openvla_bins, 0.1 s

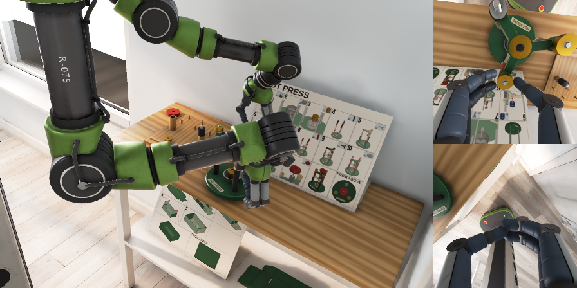R 79 133 894, -6 83 55, 26 55 -80, 0, tips 0 -4 128, 12 4 130, -12 5 130. L 110 -53 1147, -6 84 54, -81 -36 46, 28, tips 0 23 145, 12 -22 146, -12 -22 147. Base. Camera 770, 7 -84 -55

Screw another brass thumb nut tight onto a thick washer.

128 128 128 128 128 128 0 128 128 128 128 128 128 128 128 128 128 128 128 128 127 127 55 128 128 128 128 128 128 128 128 128 128 128 128
